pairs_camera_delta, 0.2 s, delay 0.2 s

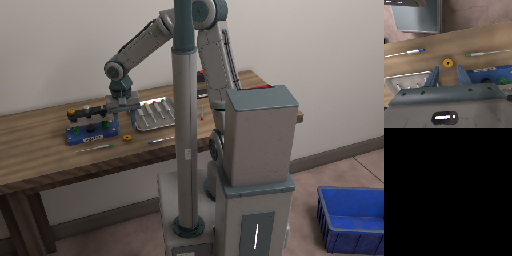R -231 -6 1359, 2 83 55, -96 17 -23, 44. Base. Camera 808, -1 -83 -56

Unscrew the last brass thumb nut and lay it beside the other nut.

position x=-29 y=-71 z=-43 rotation rx=+0.7 ry=+28.1 rz=+18.7 | base forward=+0 left=+0 turn_left=+0.0
